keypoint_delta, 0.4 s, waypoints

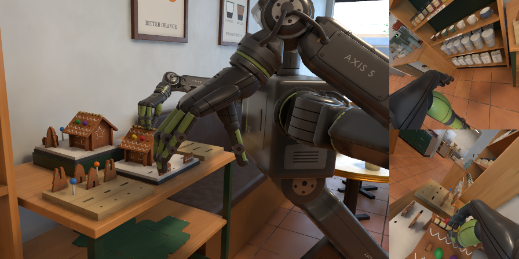R -165 276 1244, -13 96 -23, -52 -27 -81, 6, tips 15 34 124, 23 55 126, 6 56 126, -10 41 59, -22 41 53. L 16 151 467, 0 100 0, 99 0 13, 96, tips 15 12 123, 21 -106 124, 4 -106 125, -13 -107 122, -28 -104 102. Base. Camera 1236, 1 22 97, 100 -2 0

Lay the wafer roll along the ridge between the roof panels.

R500498499497499496503502506t501508498i499497499m500497499r499500501l501500500 L499500500501500500501500500 B500500500
